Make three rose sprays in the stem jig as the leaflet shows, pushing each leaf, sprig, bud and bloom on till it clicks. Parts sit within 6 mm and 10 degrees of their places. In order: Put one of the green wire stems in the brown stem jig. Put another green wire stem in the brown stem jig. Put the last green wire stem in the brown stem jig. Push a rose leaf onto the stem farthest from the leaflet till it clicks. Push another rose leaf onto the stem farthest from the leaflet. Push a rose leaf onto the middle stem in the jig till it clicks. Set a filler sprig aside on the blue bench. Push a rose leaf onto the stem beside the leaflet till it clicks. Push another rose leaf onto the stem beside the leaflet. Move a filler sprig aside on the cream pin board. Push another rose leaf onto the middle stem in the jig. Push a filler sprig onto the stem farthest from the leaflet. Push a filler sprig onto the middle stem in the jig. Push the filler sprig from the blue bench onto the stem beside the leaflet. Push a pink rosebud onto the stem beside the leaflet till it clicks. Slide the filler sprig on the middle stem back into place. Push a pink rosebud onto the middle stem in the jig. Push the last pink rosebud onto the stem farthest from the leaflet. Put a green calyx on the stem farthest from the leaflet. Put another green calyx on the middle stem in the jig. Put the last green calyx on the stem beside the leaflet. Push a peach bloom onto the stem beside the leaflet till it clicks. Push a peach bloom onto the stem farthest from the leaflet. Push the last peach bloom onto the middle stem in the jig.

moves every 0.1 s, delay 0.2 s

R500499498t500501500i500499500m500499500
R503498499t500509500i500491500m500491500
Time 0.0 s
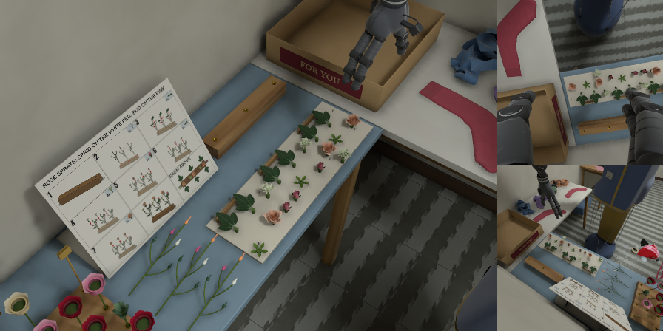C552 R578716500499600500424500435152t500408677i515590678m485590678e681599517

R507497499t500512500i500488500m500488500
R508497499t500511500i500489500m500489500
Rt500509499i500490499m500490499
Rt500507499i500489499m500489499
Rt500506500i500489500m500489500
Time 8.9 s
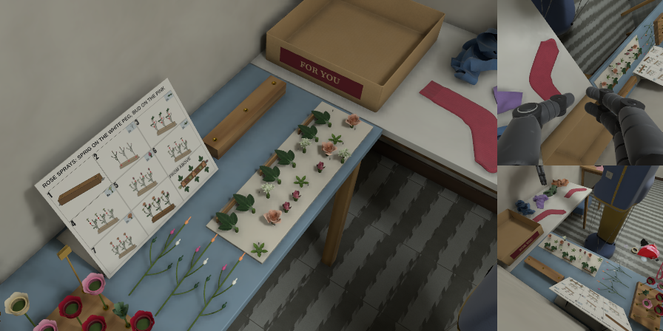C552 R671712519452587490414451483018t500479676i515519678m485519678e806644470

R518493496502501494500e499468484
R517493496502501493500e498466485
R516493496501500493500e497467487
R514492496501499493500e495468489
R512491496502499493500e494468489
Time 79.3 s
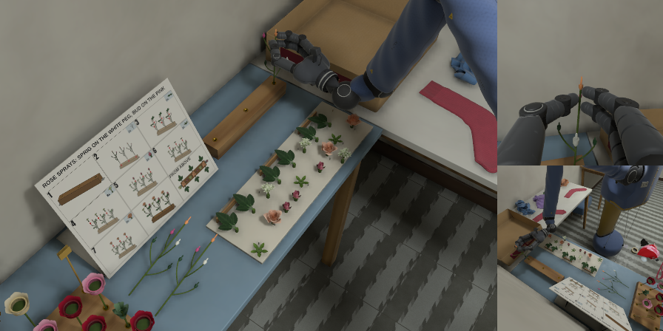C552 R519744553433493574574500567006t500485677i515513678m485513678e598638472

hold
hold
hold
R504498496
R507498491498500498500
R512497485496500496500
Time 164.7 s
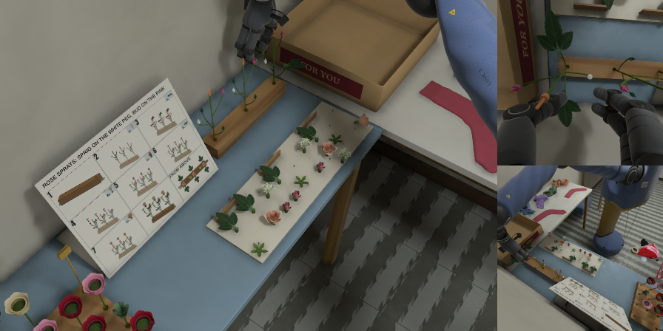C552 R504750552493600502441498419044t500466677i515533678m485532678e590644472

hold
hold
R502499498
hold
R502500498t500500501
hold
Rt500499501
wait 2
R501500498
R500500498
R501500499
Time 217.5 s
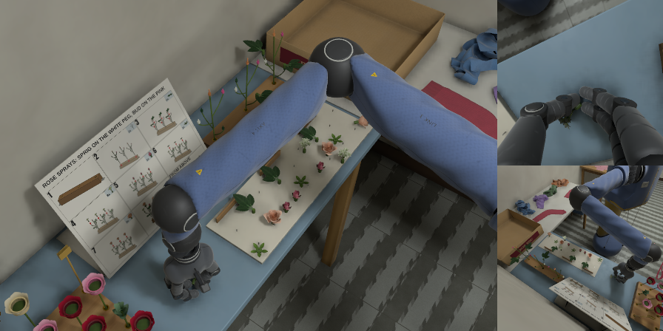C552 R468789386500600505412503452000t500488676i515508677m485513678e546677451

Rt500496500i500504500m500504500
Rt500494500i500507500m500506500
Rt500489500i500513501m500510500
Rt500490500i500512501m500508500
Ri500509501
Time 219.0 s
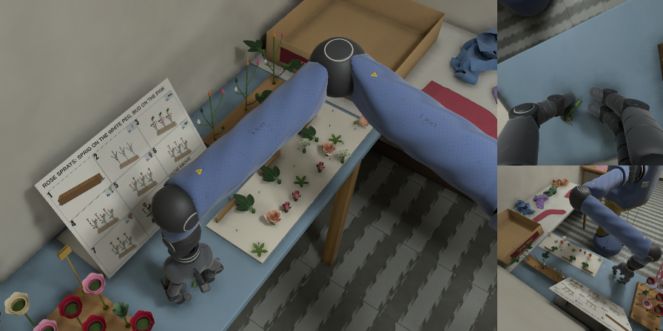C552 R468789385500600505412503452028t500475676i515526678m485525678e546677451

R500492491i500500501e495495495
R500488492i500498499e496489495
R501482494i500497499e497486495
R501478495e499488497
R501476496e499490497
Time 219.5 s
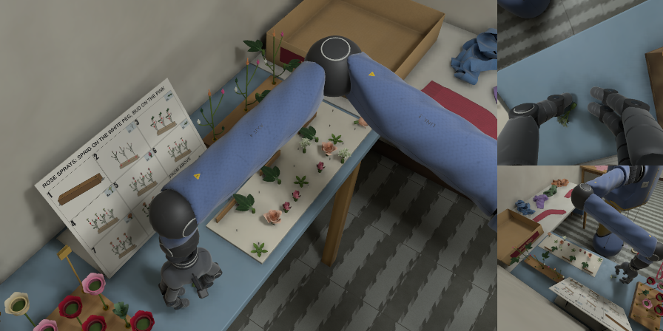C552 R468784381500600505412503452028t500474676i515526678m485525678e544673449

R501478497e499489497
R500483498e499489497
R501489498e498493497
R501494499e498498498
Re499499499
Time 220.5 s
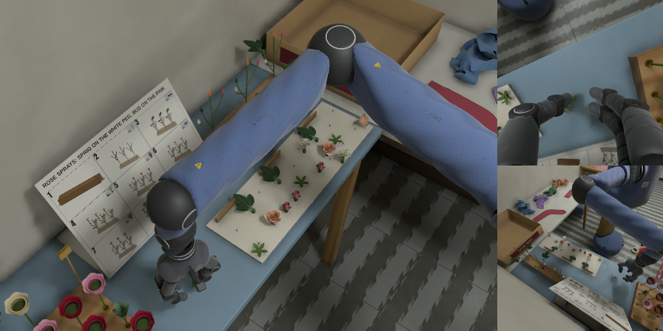C552 R468775380500600505412503452028t500474676i515525678m485525678e544667448

R506475498e504489501
R507468498e505478499
R508462497e506472498
R509461497e507469497
R509460497e508467496
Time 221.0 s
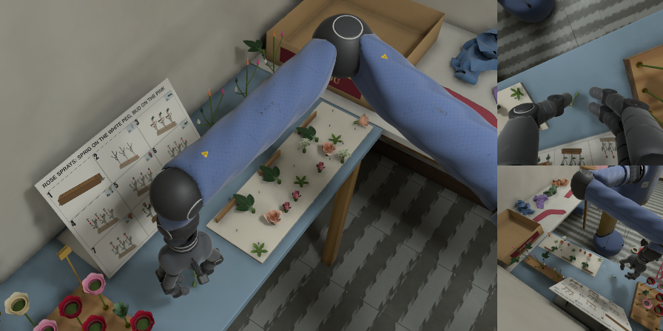C552 R470762379500600505412502452028t500474676i515525678m485525678e547658448

R509460498e509465495
R507465498e507471495
R505474498e504480495
R504486499e502490497
R502494499
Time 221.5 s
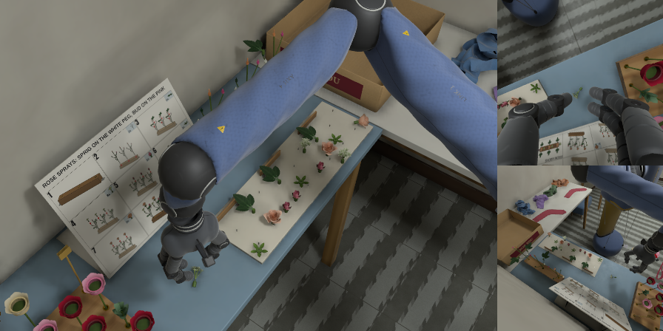C552 R474744379500600505412502452028t500474676i515525678m485525678e552643447

hold
R501498499
hold
hold
hold
R501498497
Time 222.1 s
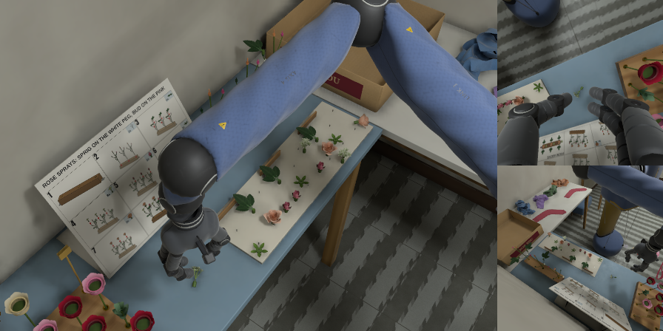C552 R474743379500600505412503452028t500474676i515525678m485525678e552641446

R501498496499500500500
R500498494499499500500
R500497494498499501500
R500497492498499501500
R500497491498498500500e496507500
R499497489498498500500e495508499
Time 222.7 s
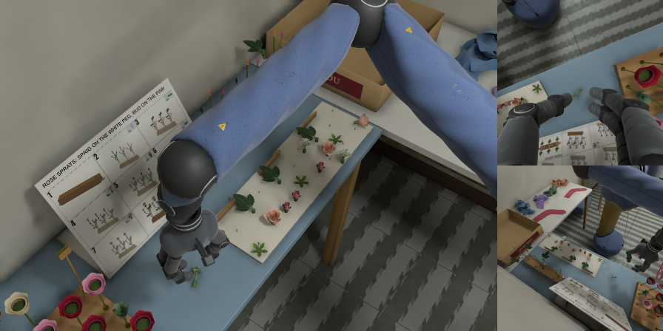C552 R474743376500600503413501451028t500474676i515525678m485525678e552642446

R498497488498498501500e496508500
R498496487497498501500e496508500
R499496486497498501500e496507500
R499496485496498501500e497507500
R498495484496497501500e496508500
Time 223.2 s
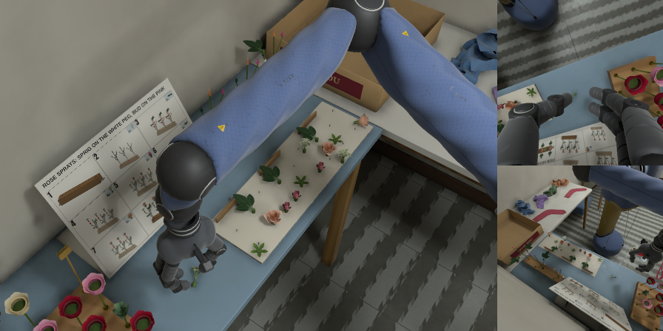C552 R472742370499600499414499448028t500474676i515525678m485525678e550644446

R498495483496497501500e496509500
R498495482496497501500e496509500
R499496482495497501500e496510500
R499496482495497501500e497511502
R500497483495497501500e496512501
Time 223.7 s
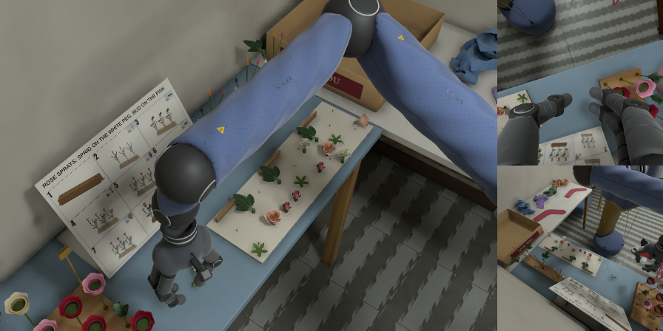C552 R471740362498600493417494444028t500474676i515525678m485525678e548648445

R500498483495497500500e496514502
R500499483494496500500e497514503
R501500484494496501500e498514503
R502501485494497501500e499515504
R503502487494497500500e499516504
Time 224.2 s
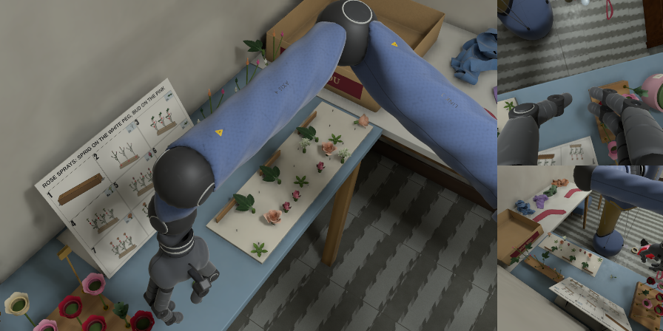C552 R470740352499599483421489440028t500474676i515525678m485525678e546653446

R503503487494497500500e499516504
R503504488494497500500e500518505
R504505490495497500500e501518506
R504506491495497500500e502518507
R504507492494497500500e503519508
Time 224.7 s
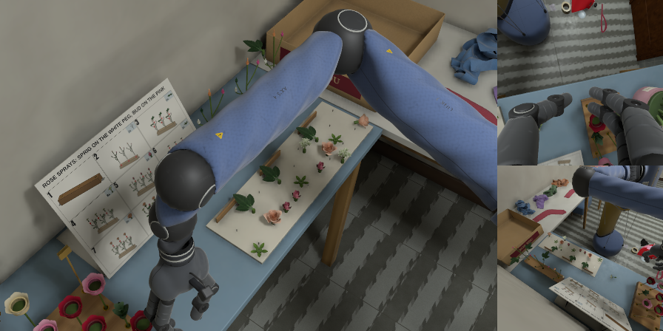C552 R471742346500597474424483437028t500474676i515525678m485525678e546661448

R505508493494497500500e503519507
R505508494494497500500e505519509
R506507494494498500500e505520508
R505507495494498501500e507518509
R505507497494498501500e508517509
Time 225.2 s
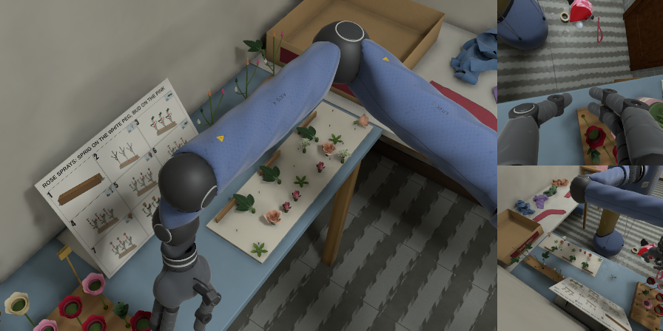C552 R473747342502594465428477435028t500474676i515525678m485525678e547669451

R505506498494498501500e508517508
R505506498495498501500e508519510
R506506499495498501500e508518508
R505505500494498501500e510516509
R505505501494498501500e511515509
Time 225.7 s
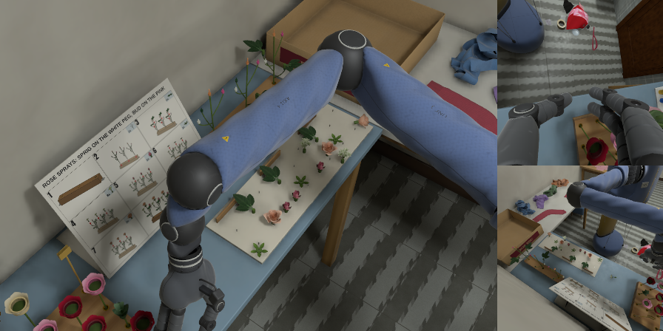C552 R475751341502590456431470435028t500474676i515525678m485525678e551678455

R505504502495498501500e510513508
R505503502495499502500e513513511
R504502503495499502500e513512511
R505502505495499502500e514511510
R504501506495499502500e514510510
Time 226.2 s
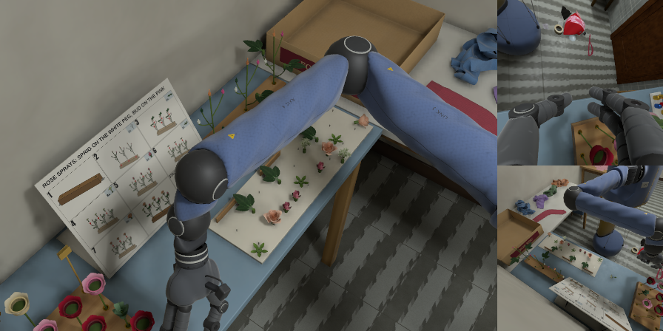C552 R477754342502585448433462436028t500474676i515525678m485525678e557684460

R504501507495499502500e514511511
R504501507496499503500e515510509
R503500508496499503500e515508509
R504499508496499503500e516506509
R504498509496499503500e515506510
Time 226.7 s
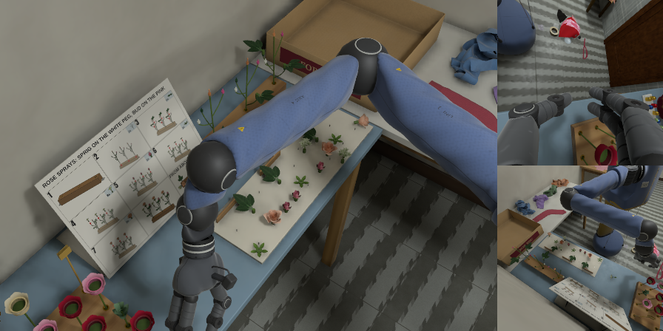C552 R478755345499581441437454438028t500474676i515525678m485525678e564689466

R503497510497500504500
R503497511497500504500
R503496511497499504500
R503496511498499504500
R503495511498500504500
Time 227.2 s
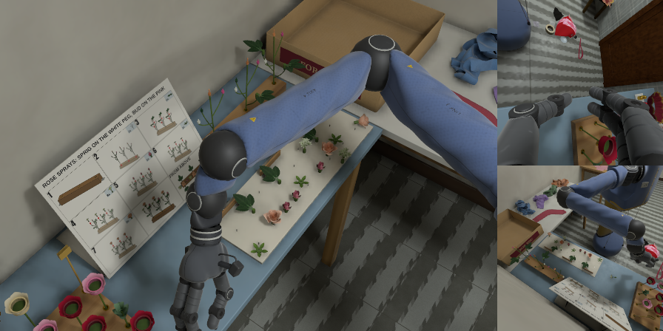C552 R479754351495577436441446440028t500474676i515525678m485525678e572690471

R503494511498499504500
R503493512498499504500
R503493512499499504500
R503493511499499504500
R503492511499499504500
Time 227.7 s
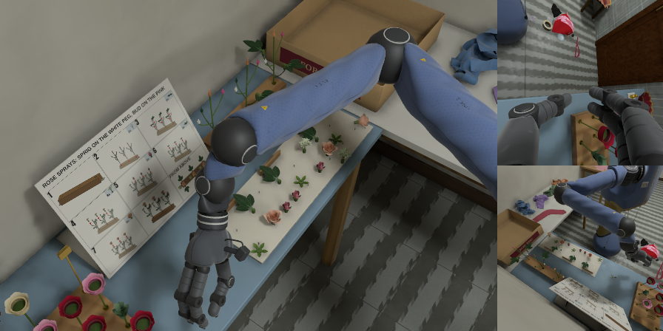C552 R480752357491574434445441441028t500474676i515525678m485525678e580688475

R503491511500499505500
R502491511500499505500
R502490510500499505500
R502490509500498504500
R502489509501498505500
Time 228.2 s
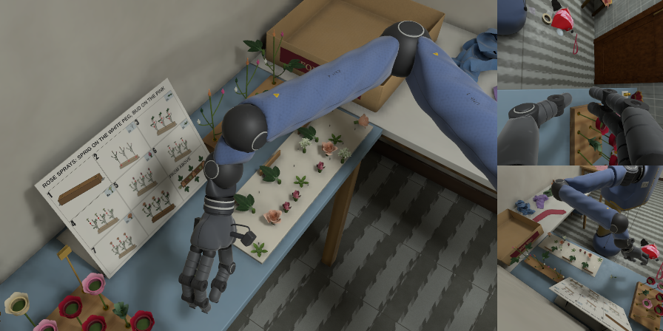C552 R480749363487573433451436440028t500474676i515525678m485525678e587687478

R502489508501498505500
R503489508501498504500e511488503
R503490509502498504500e511475502
R504491511503498504500e513458502
R506489514504497505500e515456502
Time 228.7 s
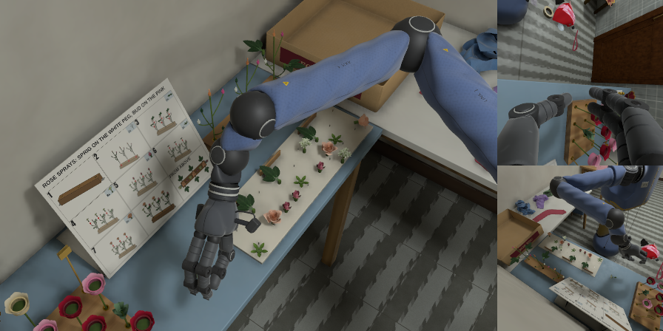C552 R481744367483572433458433438028t500474676i515525678m485525678e592684480

R508486518506497505500e516450501
R511488520507496505500e517448500
R513490524509496505500e518447499
R515490527511496504500e518445498
R517493529512496503500e517444496
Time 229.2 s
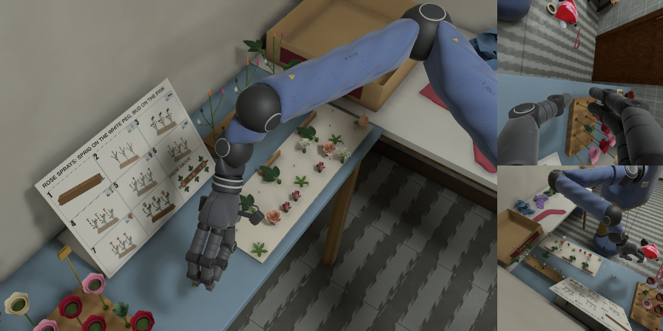C552 R482743372482574435461434436028t500474676i515525678m485525678e597674481

R519496530513496501500e514450495
R519498529513497500500e512455494
R518500525511498499500e509466494
R516501522509499498500e508473495
R516500523509499498500e506473493
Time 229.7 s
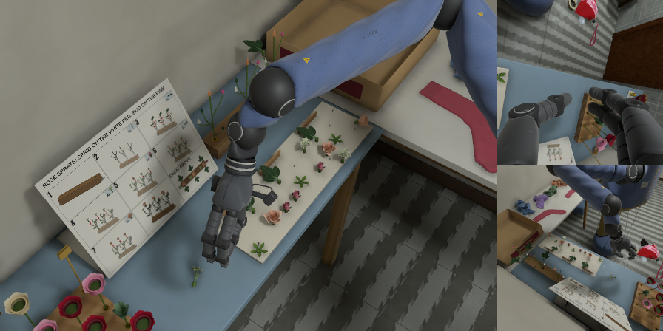C552 R490743387483585450466448422028t500474676i515525678m485525678e604652479

R516499522509499498500e505473492
R516498520510499497500e503474492
R516498519510498497500e501475491
R515498518509498497500e501476491
R514497517508498498500e501477490
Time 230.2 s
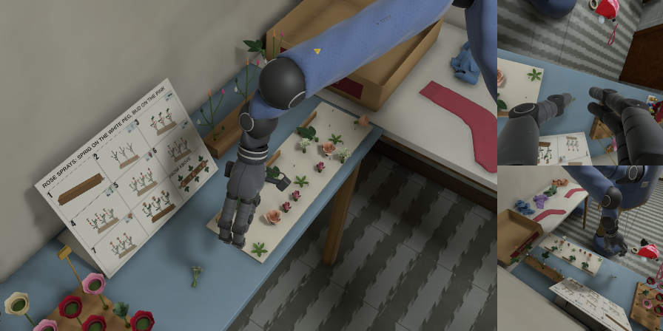C552 R498744399487593465466463414028t500474676i515525678m485525678e607638475

R514496516508498498500e501477490
R513495515508499497500e498479490
R512495513508499497500e496480489
R511495512508498498500e497481489
R511495511507498498500e497483490
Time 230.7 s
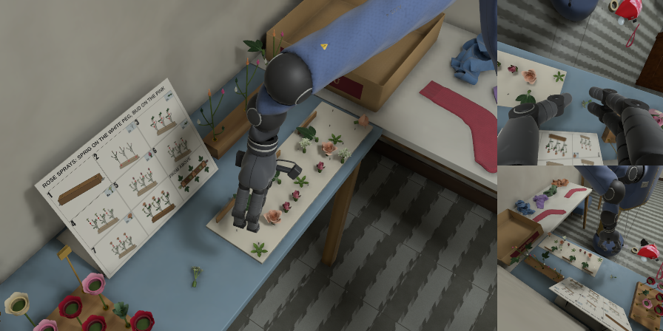C552 R504743408491597477467475409028t500474676i515525678m485525678e608625470

R510495510506498498500e496484490
R509495509506498498500e495486490
R508495508506498498500e496487491
R508495507505499498500e496488491
R507495506504499498500
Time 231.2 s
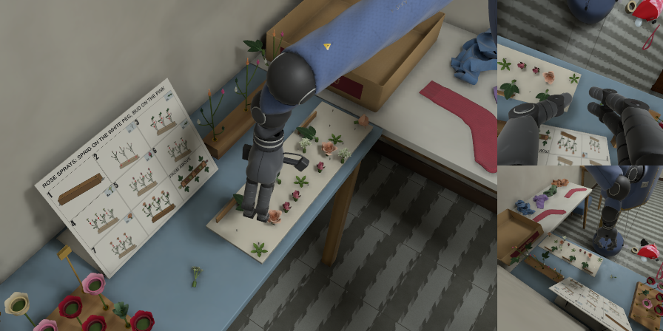C552 R508741414495599488470488405028t500474676i515525678m485525678e608616464

R507495505504499498500
R506495504504499499500
R505496504504499499500
R505496503503499499500
R504496502502499499500e496493494
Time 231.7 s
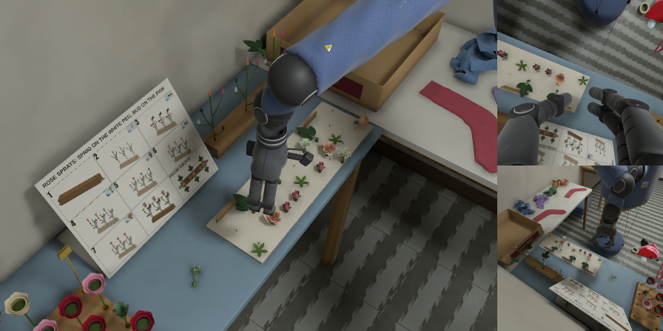C552 R511739417498600496471495404028t500474676i515525678m485525678e607611460

R504497502502499499500e496494495
R503497501
R503498501
R502498501501500500500
hold
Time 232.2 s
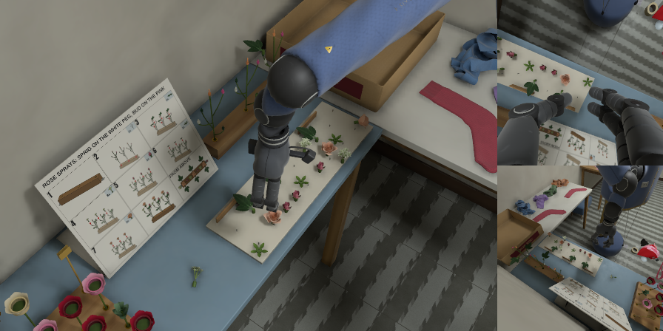C552 R512738419500600499473499404028t500474676i515525678m485525678e607608458

hold
hold
R503503505t500504500i500495500m500494499
R505509512499499500500
R507516522499499499500t500504500i500495500m500494500
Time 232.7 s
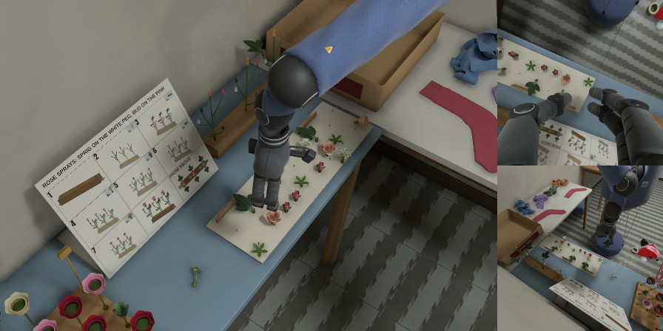C552 R513739420500600500473500404027t500475676i515524678m485524678e606608458

R509521530499499499500t500504500i500495500m500495500
R511526536499499499500t500504500i500496500
R512527538499499499500t500502500i500498500m500499500
R511526537499499499500t500502499i500498499m500498499
R511525534t500501500i500499500m500499500
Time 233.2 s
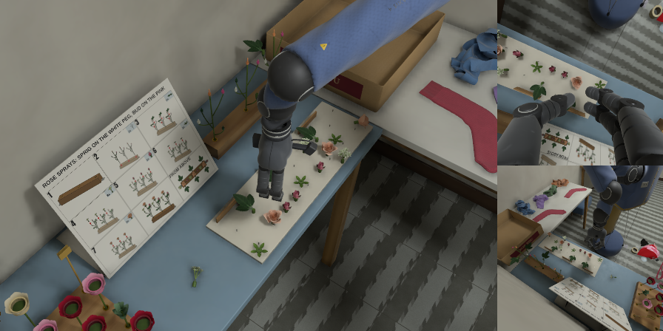C552 R516752436502600497475498403013t500481676i515517678m485517678e610614463

R510527534500499500500t500502499i500498499m500498499
R511529534499499499500t500501500e496512506
R510530533499499499500t500501500
R509530530i500499500m500499500
R508524523500499500500
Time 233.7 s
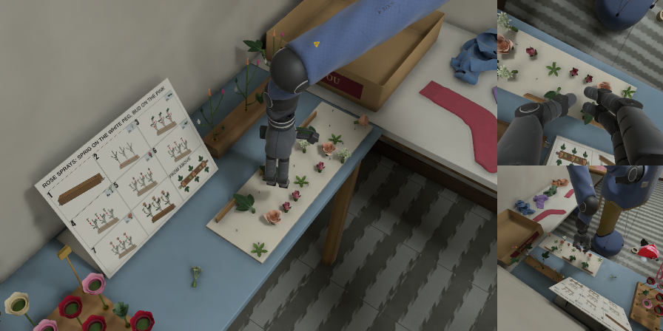C552 R520765453504600495476496403010t500483676i515515677m485515677e610619466

R506516515t500498501i500502501m500502501
R503506506t500501500i500500501m500500501
Rt500499501i500501501m500501501
R501498499
hold
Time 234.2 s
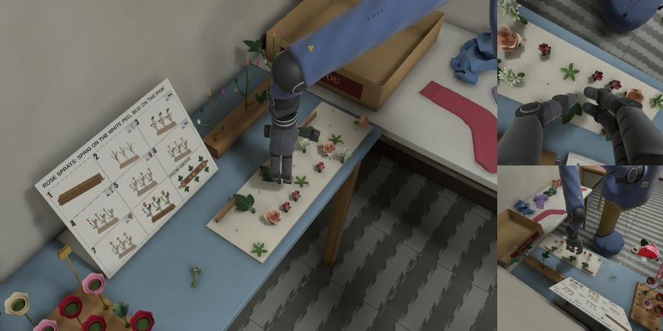C552 R523775462505600494477495403010t500483676i515516678m485515678e609623468

hold
R501498500
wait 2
R501505501500499500500
R502512502501498501500
R503518502
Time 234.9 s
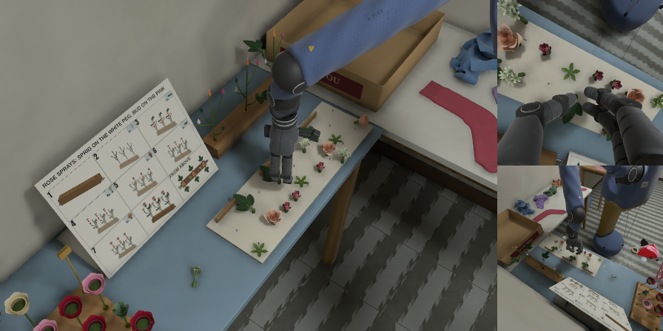C552 R523775462505600495477496403011t500482677i515516678m485516678e608623468

R503519502501499501500
R502516501
R501511500
R501507499
R502505499
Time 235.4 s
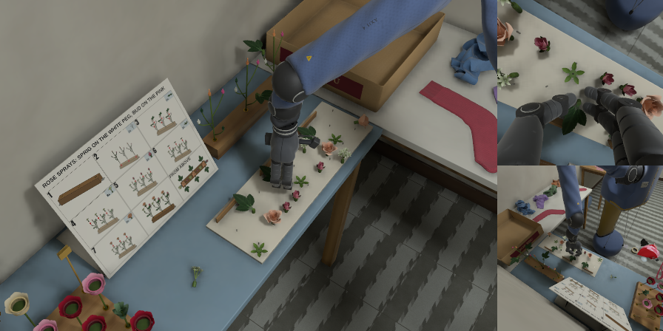C552 R523785463504600496479497402011t500482677i515516678m485516678e606628470

hold
hold
R501500499500499500500
hold
R501500499500500500500
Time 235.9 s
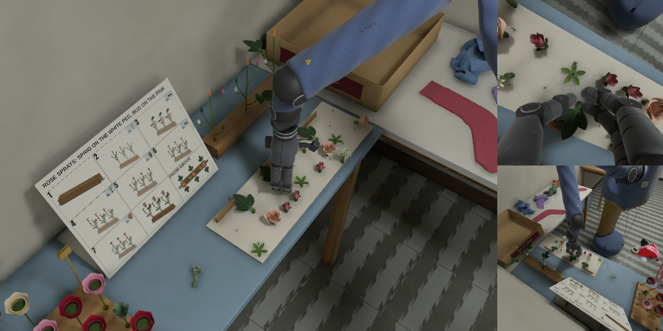C552 R523787463504600496480497402011t500483676i515516678m485516678e605629470

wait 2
R500499499t500505500i500495500m500495500
R499498499
Ri500494500m500494500
R500498500t500505500i500494500m500499500
R500498500t500505500i500495500
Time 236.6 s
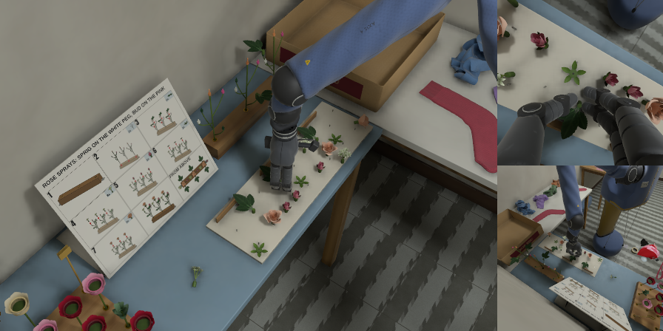C552 R522786463504600496480497402004t500487677i515512678m485513679e605629470

Rt500502499i500499499m500497499
Rt500501498i500499498m500495498
hold
Rt500503499i500497499m500493498
Ri500498500
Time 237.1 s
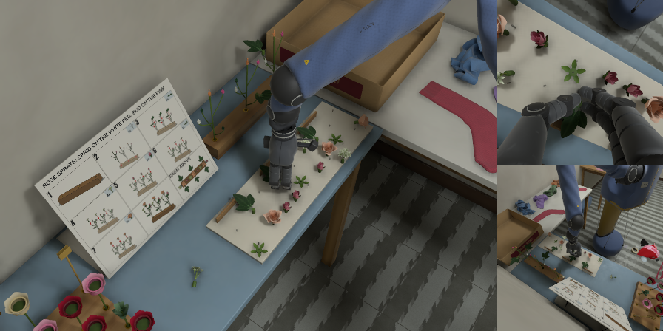C552 R522786463504600496480497402000t500489676i515507677m485512678e605629470

R501497500
R501495500t500503499
R501491500
R501486499
R501480499
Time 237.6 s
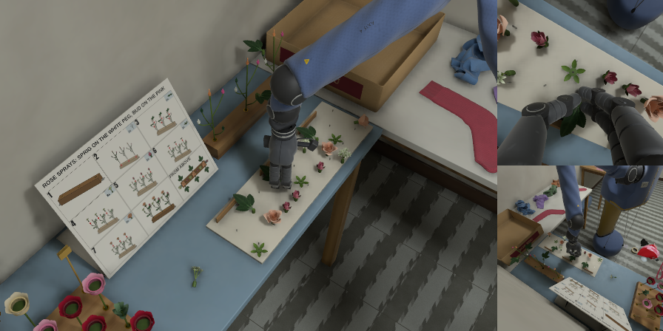C552 R522785463504600496480497402000t500490676i515506677m485511679e605628470

R501477499
R501479500
R501485500t500502500m500496499
R501491500
hold
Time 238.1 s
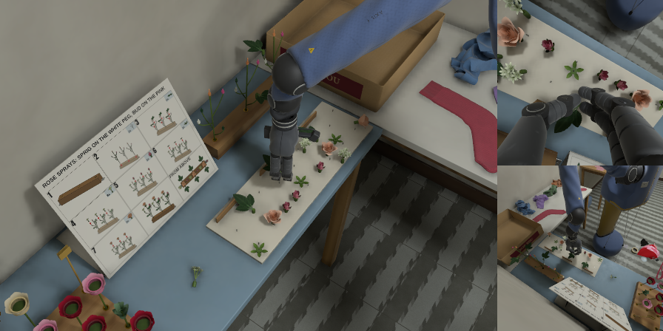C552 R522776463504600496480497402000t500490676i515506677m485510679e609623468

hold
hold
hold
R499492503500501500500
R496483508500502500500
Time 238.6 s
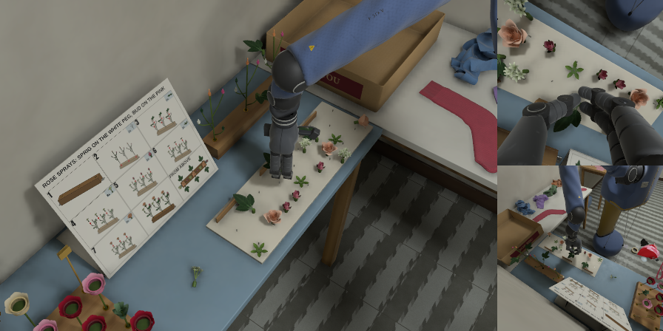C552 R522775463504600496480497402000t500490677i515506677m485510679e609622468

R492471516500504501500
R490463523501505502500
R488458528501506502500
R486458529501506501500
R485460529501506501500
